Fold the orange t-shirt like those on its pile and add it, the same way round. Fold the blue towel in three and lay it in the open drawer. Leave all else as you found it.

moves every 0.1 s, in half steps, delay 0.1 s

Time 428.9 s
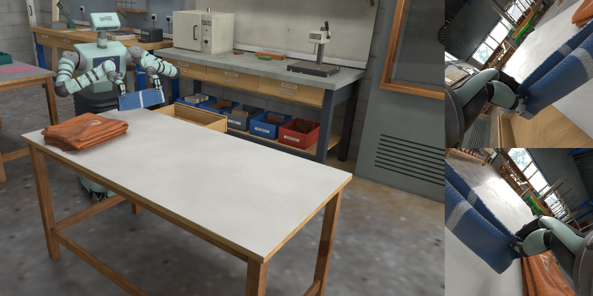C524 R364658798519595477559470425000t516536602i518549605m504548604e278651799 L409658834518596477441529575000t516464602i517450606m504453605e427648920

Li499527486 B481567458
B481569457
Lm500512493 B481570457
Li499527486 B481570456
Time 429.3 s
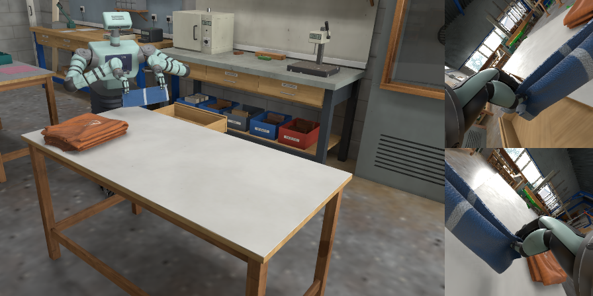C524 R366658815516595474549470418000t515536602i518549605m504548604e281651827 L415658845515596475452529582000t516464602i517450606m504453605e444648928

B481570456
Lt502470481m504510495 B481569457
B481568458
B482566459
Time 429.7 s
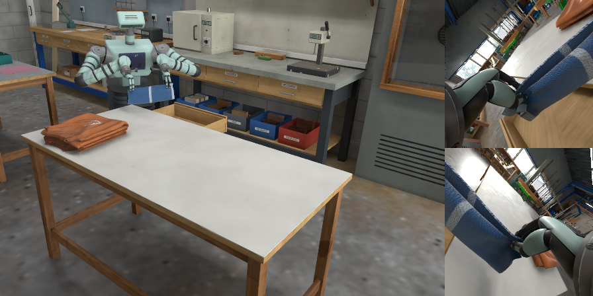C524 R371658832512595472537470412000t515536602i518549605m504548604e288651855 L423658855511596473463529588000t516463602i517450606m501455604e463648933

Lm500511494 B482563460
Lt501470481 B483561462
B484558464
B485554466
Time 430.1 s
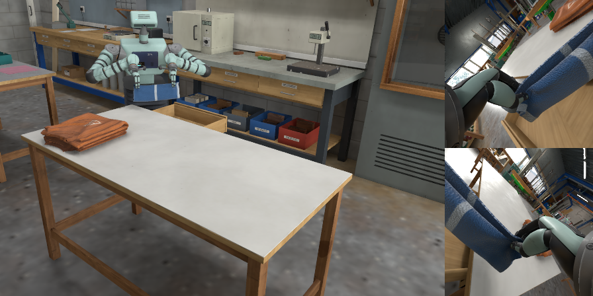C524 R377658847508595471526470408000t515536602i518549605m504548604e297651880 L432658863508596472474529592000t518464602i518450606m506455605e481648936

Li498527486 B485550469
B486546471
B488542474
B490536477
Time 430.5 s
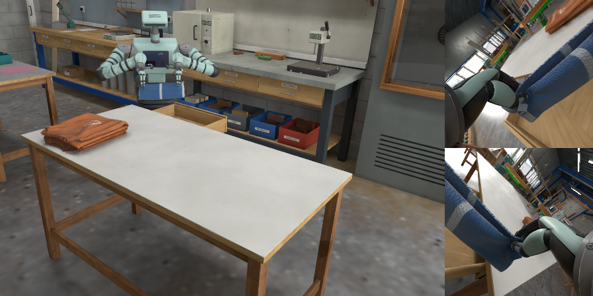C524 R383658859505595471517470406000t515536602i518549605m504548604e307651899 L439658869505596471483529594000t518464603i518450606m506455604e495648936

B491531481
B492526484
B494520487
B496514491
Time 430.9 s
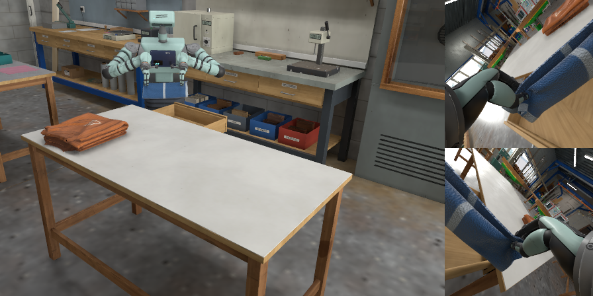C524 R388658865504595470511470405000t514536602i518549605m504548604e314651910 L444658872503596471489529595000t518464603i518450606m506455604e504648936

B497509494
hold
B500505497
B502511492
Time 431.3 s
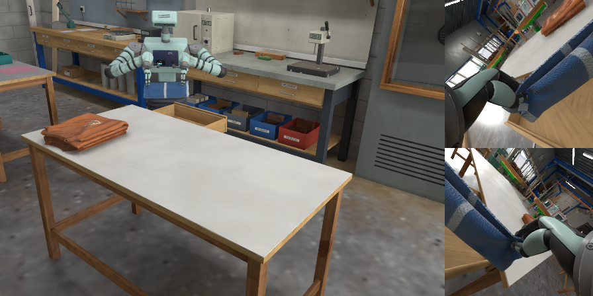C524 R389658867503595470509470405000t514536602i518549605m504548604e316651914 L446658873503596471491529595000t518464603i518450606m506455604e507648935

B503518486
B504524481
B505531475
B507538470
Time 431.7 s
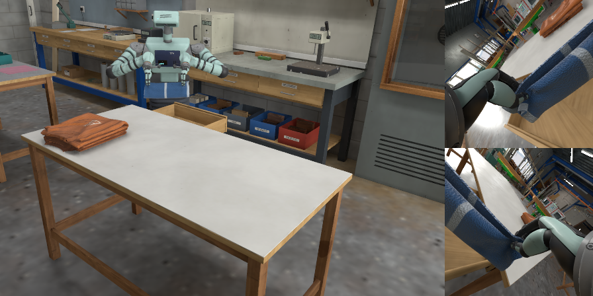C524 R390658867502595470505470405000t514536602i518549605m504548604e320651917 L447658870502596471495529595000t519464603i518450606m506455604e512648931

B508544466
B509549462
B510554457
B510559454
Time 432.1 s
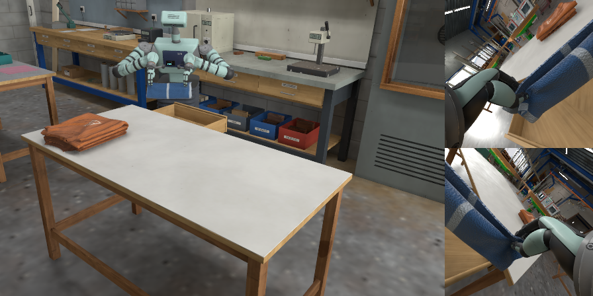C524 R395658867499595470496470405000t514536602i519549605m504548604e330651923 L451658864499596471505529596000t519464602i518450606m506455604e522648918

B511563451
B512565449
Rm500488494 B513567447
B514569446
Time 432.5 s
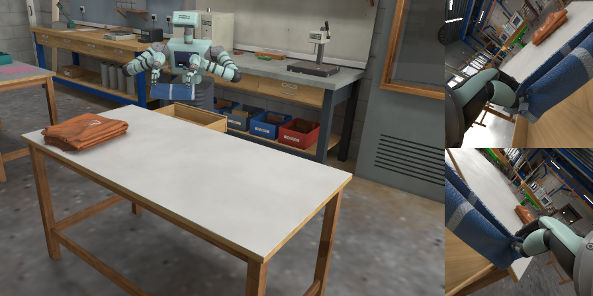C524 R401658867494595470481470406000t513536602i519549605m504548605e346651932 L457658855494596471519529594000t519463602i518450606m506456604e534648898

B514570446
B513569446
B513569446
B513568447
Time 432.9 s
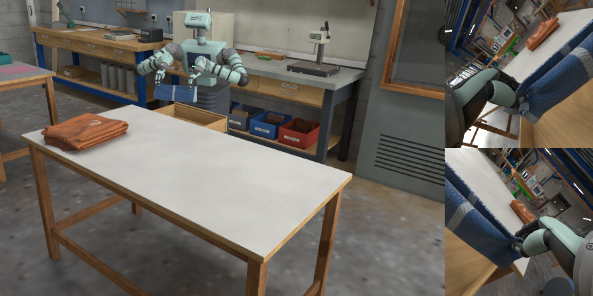C524 R409658864490595472466470411000t513536602i519549605m504549605e364651938 L462658844489596473534529589000t520463602i518450606m506456604e545648873

B512565448
B512562451
B511559454
L499496503 B510554457
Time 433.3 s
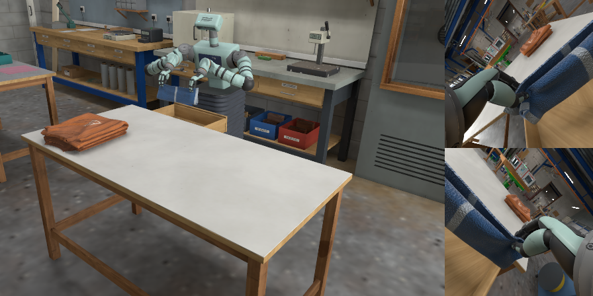C524 R415658861485595474452470417000t512536602i519548605m504549605e383651941 L464658832485596475548529583000t520463602i518450606m506456604e550648848

B509549461
B508545466
B506539470
B505532475
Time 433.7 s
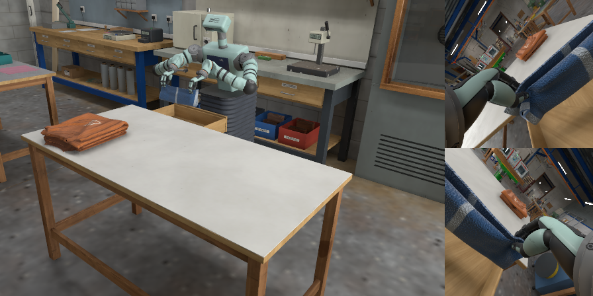C524 R419658858482595476443470424000t512536602i519548605m504549605e397651941 L465658823482596477558529576000t520463602i518450606m506457604e552648828

B504525480
B503519485
B502512491
hold
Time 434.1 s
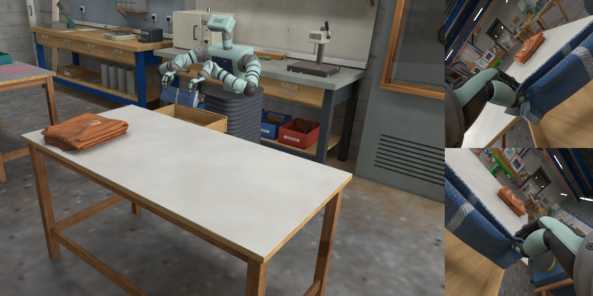C524 R421658856481595477438470428000t512536602i519548605m504549605e404651941 L464658819481596478563529572000t520463602i518450606m506457604e552648818

hold
hold
hold
hold
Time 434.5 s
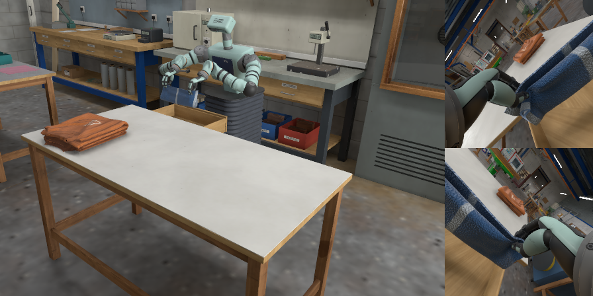C524 R421658856481595477437470428000t512536602i519548605m504549605e405651940 L464658819481596478563529572000t520463602i518450606m506457604e552648817

hold
R501500499 L501500501
R500506500 L500506500
R499512499501498499500 L500514497501498499500
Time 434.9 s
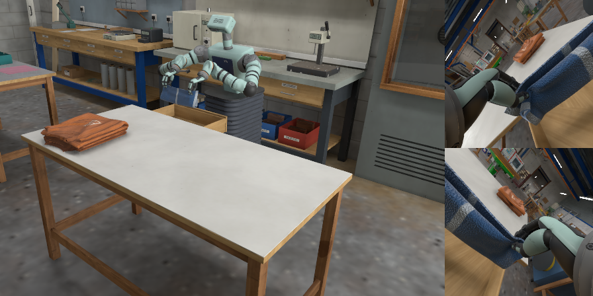C524 R421658855481595477437470428000t512536602i519548605m504549605e405651940 L464658818481596478563529572000t520463602i518450606m506457604e552648817

R497520494 L500518497
R496526490503498497500 L500524494501498499500
R495530488503498497500 L500532492503496497500
R495534488503498497500 L500536492503496497500
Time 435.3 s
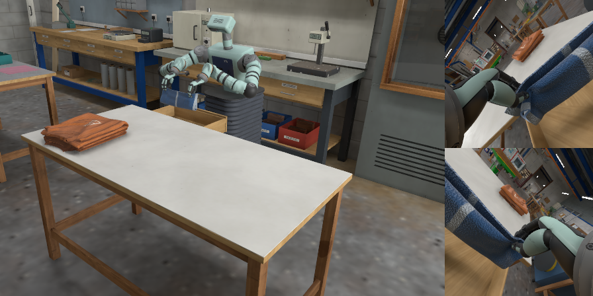C524 R420663854482596479438472427000t512536602i519548605m504549605e406653941 L464663817482596479562528573000t520463602i518450606m506457604e553650818

R495538488503496497500 L499538493503498497500
R495540488 L498540491503498497500
R495542488501498499500 L498540491501496499500
R495542488503498497500 L500540492501496499500
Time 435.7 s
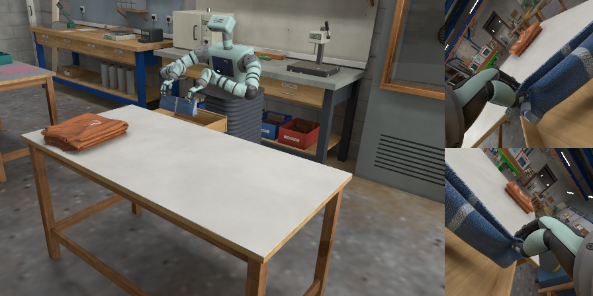C524 R419671851484597480439475425000t512536602i519548605m504549605e407656941 L463671815484597481561525575000t520463602i518450606m506457604e554654819

R495538491503498497500 L499540493501498499500
R496536493501498499500 L497536494501498499500
R497534494501498499500 L499534496
R497530497 L499530496501500499500
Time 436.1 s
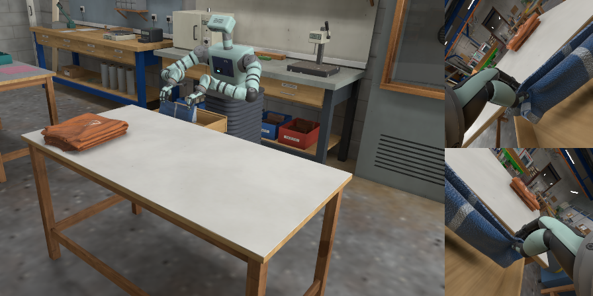C524 R418682848486597483440478423000t512536602i519548605m504549605e409659941 L463682813486597482560522577000t520463602i518450606m506457604e555658821

R497528497 L500528497
R497528497e503504500 L499528499e500504503
R499528499501500499500 L499528499
R497526500 L497526497501500499500
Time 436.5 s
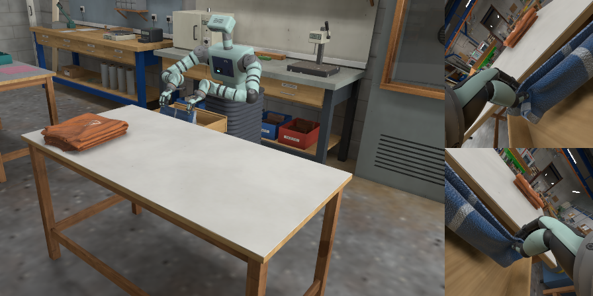C524 R417689847487598483440478423000t512536602i519548605m504549605e410661942 L462689812487598483560521577000t520463602i518450606m506457604e555660822

R497528500 L497526497
R497526497 L499526499
R499524499 L500526497
R500524500501500499500 L500524497
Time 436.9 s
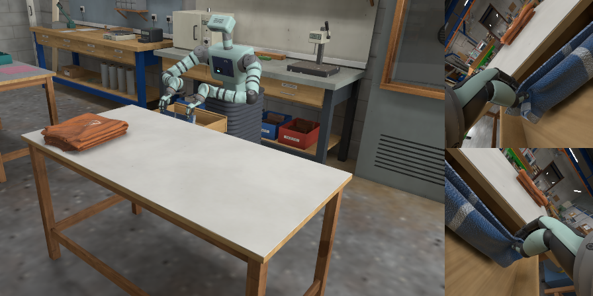C524 R417696846487598484440479422000t512536602i519548605m504549605e411663942 L461696811487598484560520577000t520463602i518450606m506457604e555662823

R500524500 L500522500
R499522501 L501520501
R500518503 L501518501
R501516504 L503516503
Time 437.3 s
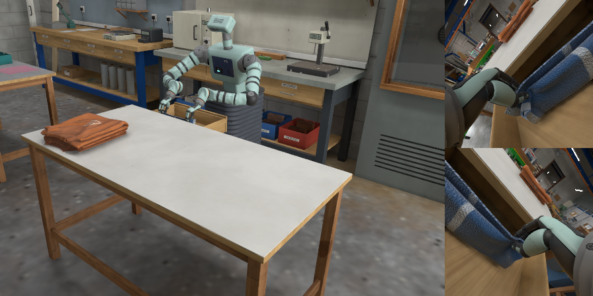C524 R416702846488598485440480422000t512536602i519548605m504549605e412665942 L461702811487598484560520577000t520463602i518450606m506457604e555664825

R505514506499500501500 L505516506
R508512509497500503500 L508514509499500501500
R509512513 L511512512497500503500
R512512516496500501500 L512512516497500503500
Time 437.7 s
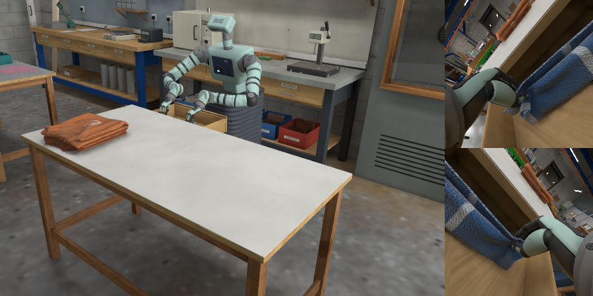C524 R417706847487598484440479422000t512536602i519548605m504549605e413667944 L462706812487598484560521577000t520463602i518450606m506457604e556666826

R513512518e501508513 L513512518e508506503
R512512516499500501500e501506510 L513512515499500501500
R511512515499502501500e502508509 L512512513499500501500
R512514516 L513514515
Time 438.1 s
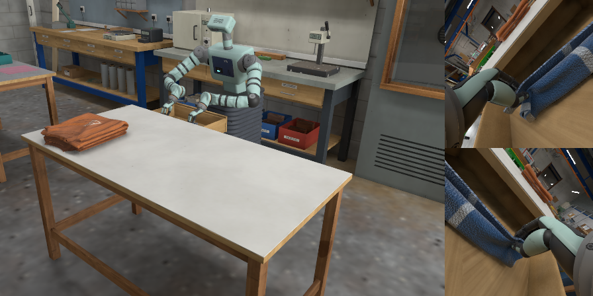C524 R419709850486597482441477423000t512536602i519548605m504549605e414669947 L464709815485597482560523577000t520463602i518450606m506457604e559668827

R513516518 L512514516
R513516518 L512516516
R513516518 L515518516
R512514516 L515516516
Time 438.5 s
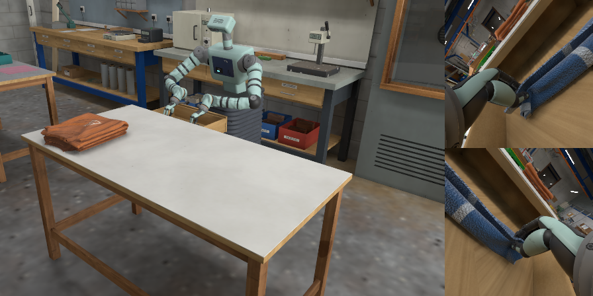C524 R422713853486597481440476423000t512536602i519548605m504549605e415672949 L467713818485597482560523577000t520463602i518450606m506457604e561671829

R511514515 L513514515
R509510510 L509510510
R507506507 L505506506
L504502504
